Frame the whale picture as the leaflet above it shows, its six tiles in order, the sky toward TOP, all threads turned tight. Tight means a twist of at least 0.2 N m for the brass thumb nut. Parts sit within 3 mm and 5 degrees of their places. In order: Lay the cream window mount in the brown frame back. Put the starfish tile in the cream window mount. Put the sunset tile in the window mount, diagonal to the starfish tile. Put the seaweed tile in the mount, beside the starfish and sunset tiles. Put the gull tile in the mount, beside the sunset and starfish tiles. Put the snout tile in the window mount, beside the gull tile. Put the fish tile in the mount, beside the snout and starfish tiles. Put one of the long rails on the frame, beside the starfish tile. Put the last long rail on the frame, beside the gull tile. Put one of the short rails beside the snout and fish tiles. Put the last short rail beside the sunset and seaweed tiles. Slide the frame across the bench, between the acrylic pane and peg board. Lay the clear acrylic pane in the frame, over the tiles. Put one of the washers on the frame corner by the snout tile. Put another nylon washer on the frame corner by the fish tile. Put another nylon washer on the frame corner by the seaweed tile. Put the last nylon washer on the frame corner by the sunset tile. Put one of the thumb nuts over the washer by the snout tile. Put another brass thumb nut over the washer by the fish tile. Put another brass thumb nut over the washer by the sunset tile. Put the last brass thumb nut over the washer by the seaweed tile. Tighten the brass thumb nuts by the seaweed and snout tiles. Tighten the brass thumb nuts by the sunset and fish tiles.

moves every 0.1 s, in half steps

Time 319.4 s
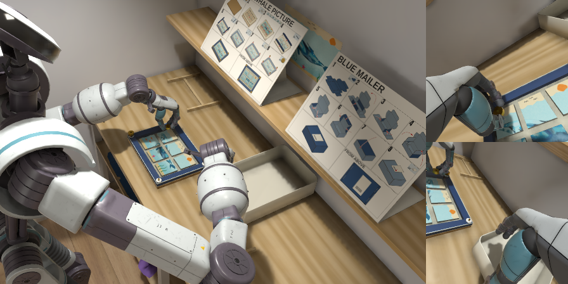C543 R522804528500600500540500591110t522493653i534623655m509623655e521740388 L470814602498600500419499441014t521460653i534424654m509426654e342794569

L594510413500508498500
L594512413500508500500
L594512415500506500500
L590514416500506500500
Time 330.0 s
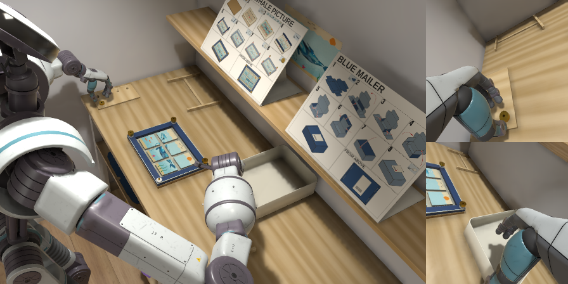C543 R531804514500600500540500592110t522493653i534623655m509623655e519734375 L385825661499600500432499426038t521471653i534413655m509413654e282761567

L498534500
L500536502
L500530500
L500518500
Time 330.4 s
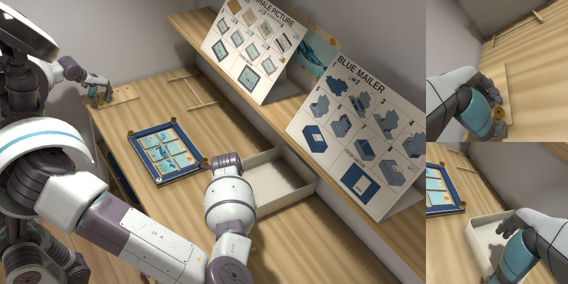C543 R531804514500600500540500592110t522493653i534623655m509623655e519734375 L385831661499600500432499426038t521471653i534413655m509413654e284763567

L500510500
hold
hold
Lt500498500i500501500m500502500
Lt500495500i500505500m500505500
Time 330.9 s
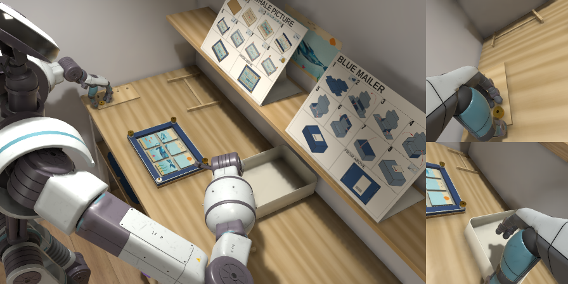C543 R531804514500600500540500592110t522493653i534623655m509623655e519734375 L385831661499600500432500426037t521471653i534414654m509413654e284763566

L498502498498500502500t500491500i500508500m500508500
Lt500490500i500511500m500510500
Lt500498500i500501500m500501500
Lt500495499i500502499m500502499
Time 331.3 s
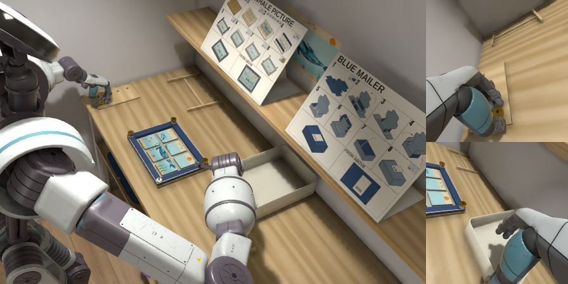C543 R531804514500600500540500592110t522493653i534623655m509623655e519734375 L385831661499600499432499426021t521463654i534421655m509422655e284763567

Lt501491497i499502498m500502498
Lt501488497i499506499m500507498
hold
hold
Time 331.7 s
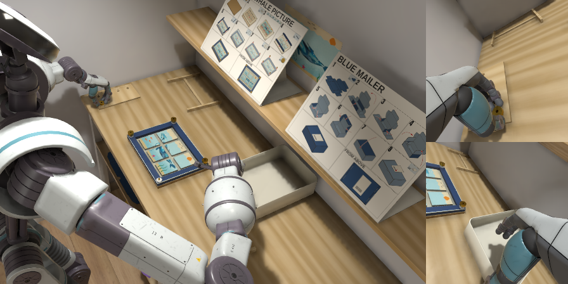C543 R531804514500600500540500592110t522493653i534623655m509623655e519734375 L385831661499600499432499426016t522460652i533423654m509424653e284763567

hold
Lt500491498i500504499
hold
hold
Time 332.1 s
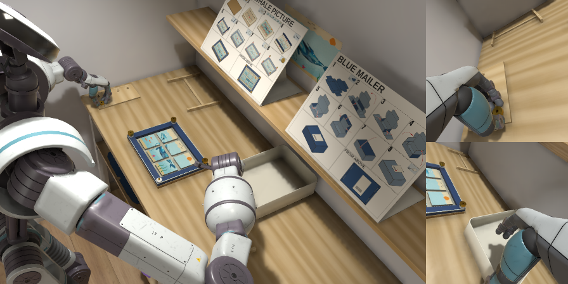C543 R531804514500600500540500592110t522493653i534623655m509623655e519734375 L385831661499600499432499426015t522459653i534423654m509424654e284763567

L500498500
L500492502
L502482502t501491498i499505499m500505499
L502474500
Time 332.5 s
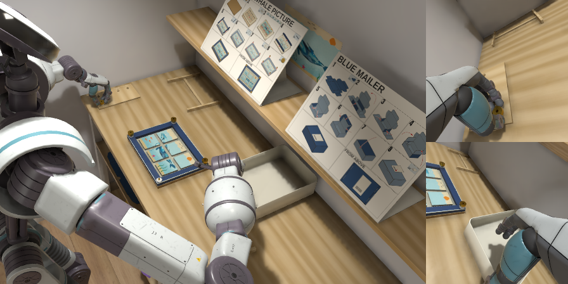C543 R531804514500600500540500592110t522493653i534623655m509623655e519734375 L385830661499600499432499426015t522459653i534423654m509423654e284762567

L500474500
L498480500
L500488500
hold
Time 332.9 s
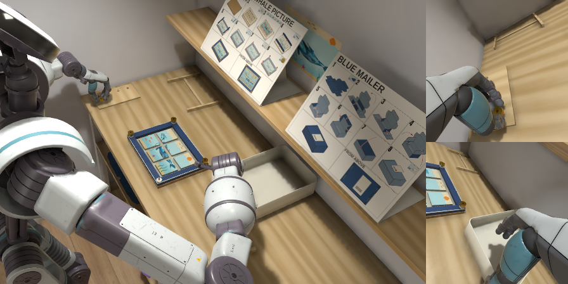C543 R531804514500600500540500592110t522493653i534623655m509623655e519734375 L385826661499600499432499426015t522459653i534424654m509424654e283761567

hold
hold
hold
L508496487500504500500
L519492471500508500500
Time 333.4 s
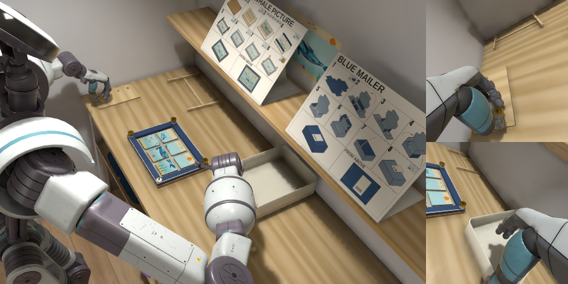C543 R531804514500600500540500592110t522493653i534623655m509623655e519734375 L386825660499600499432499427015t522459653i534424654m509424654e283761568

L533484449500514500500
L547480429500518500500
L560474411500524500500
L570472399500528500500
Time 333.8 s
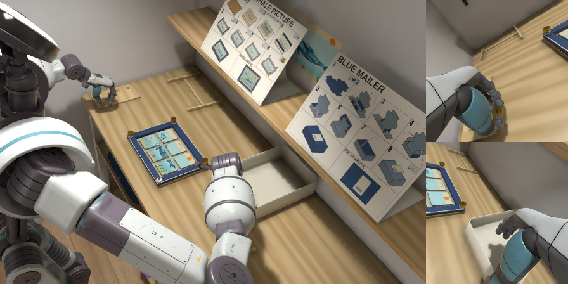C543 R531804514500600500540500592110t522493653i534623655m509623655e519734375 L395821646498600500423499436015t522459653i534424654m509424654e281760567

L576472391498528500500
L576476389498528500500
L576480389498530500500
L576482389498530500500
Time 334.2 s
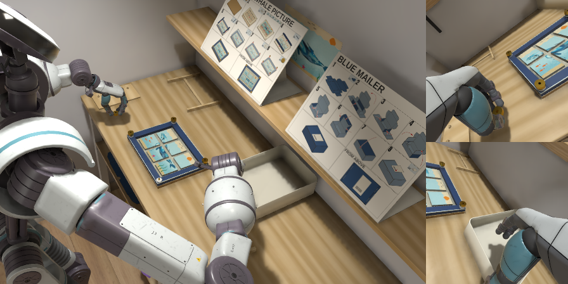C543 R531804514500600500540500592110t522493653i534623655m509623655e519734375 L411816623498600501411499454015t522459653i534424654m509424654e283759569

L576486389498530500500
L578490390498530498500
L578494390498530498500
L576496387498530500500
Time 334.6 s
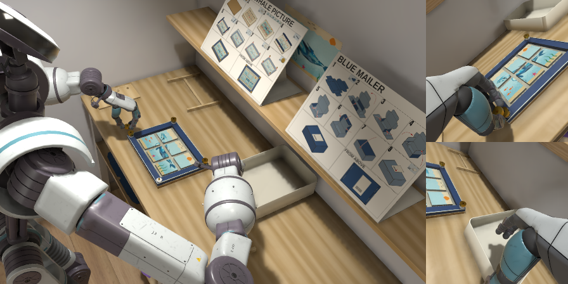C543 R531804514500600500540500592110t522493653i534623655m509623655e519734375 L427814599498600501403499474015t522459653i534424654m509424654e290761576

L576500389498530500500e563536525
L578504390496530499500t501490497i499506498m499506497e572548517
L578508388496530499500e580554510
L578508390498530498500e585558503
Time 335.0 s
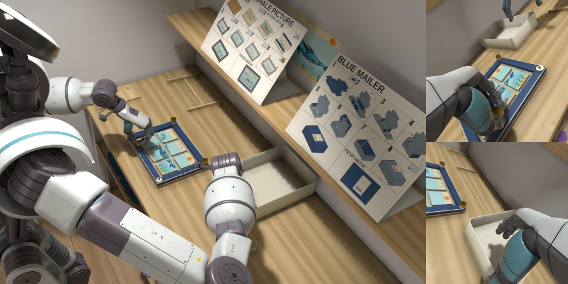C543 R531804514500600500540500592110t522493653i534623655m509623655e519734375 L443815576498600500400498496015t522459653i534424654m509424654e305771580

L576512389498530498500e590562493
L576514391498528500500e594562486
L570512402498526500500
L557514419498522500500
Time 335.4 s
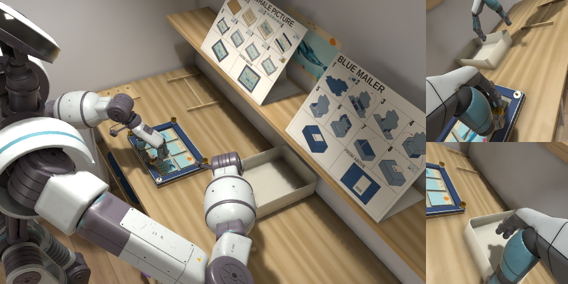C543 R532803514500600500540500592110t522493653i534623655m509623655e519734375 L459817553498600501401498516015t522459653i534424654m508425654e325783577

L539514440498516500500
L527506462498510498500
L513502482
L503502494
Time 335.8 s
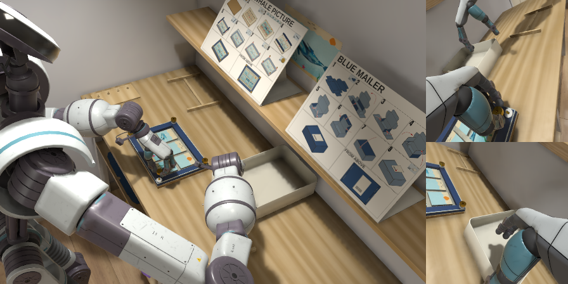C543 R531804514500600500540500592110t522493653i534623655m509623655e519734375 L465819544499600500403499524015t522459653i534424654m508425654e333788575

Lm500504499
hold
hold
Lt501492498i499504499
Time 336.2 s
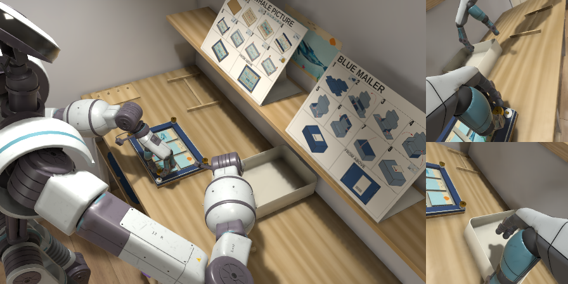C543 R531804514500600500540500592110t522493653i534623655m509623655e519734375 L465819543499600500403499524015t522459653i534424654m509424654e332788575

L500500502t501494499m500503499
hold
L500500502
hold
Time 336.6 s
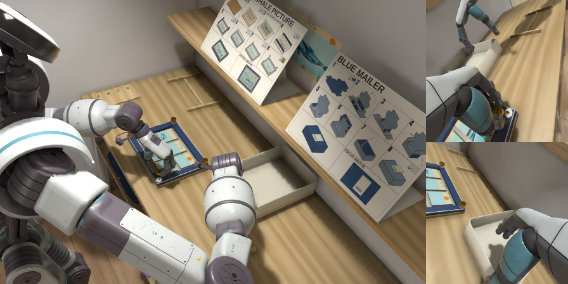C543 R531804514500600500540500592110t522493653i534623655m509623655e519734375 L465819544499600500403499524015t522460653i534424654m509424654e332788575

hold
hold
L499502494
L498506487
L497508483
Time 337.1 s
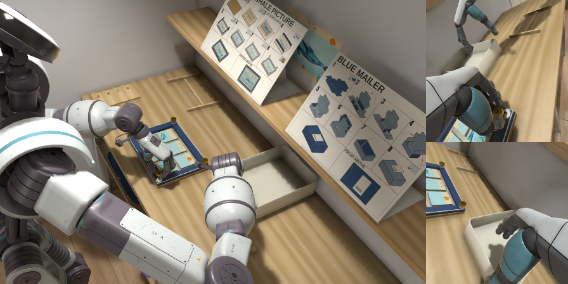C543 R531804514500600500540500592110t522493653i534623655m509623655e519734375 L464820542499600500403499524015t522460653i533424654m509424654e332788574

L497508483
L498508487
L501510494
L500508500
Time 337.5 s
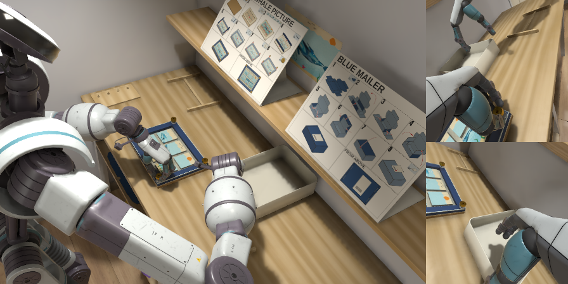C543 R531804514500600500540500592110t522493653i534623655m509623655e519734375 L464822540499600500403499524015t522460653i533424654m509424654e332789573

L500506500
L502502500
L502502500
L500500502
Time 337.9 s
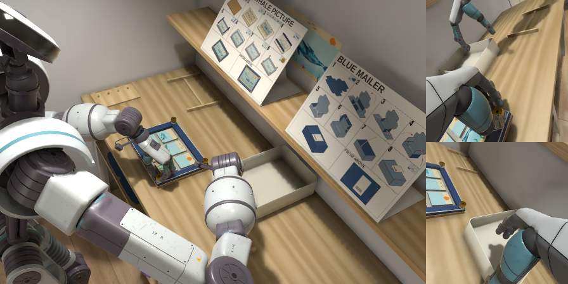C543 R531804514500600500540500592110t522493653i534623655m509623655e519734375 L464823540499600500403499524015t522460653i533424654m509424654e332789572

L496500501
L496500499
L497502495
L501502496t500493498
